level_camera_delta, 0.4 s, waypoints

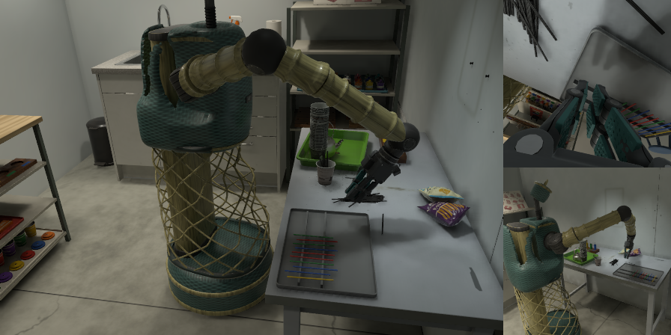R 304 669 1127, -53 84 7, 0 8 -100, 11. Base. Camera 778, -2 45 89, 100 4 0

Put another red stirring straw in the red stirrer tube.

R460520410497506522500 B500500500
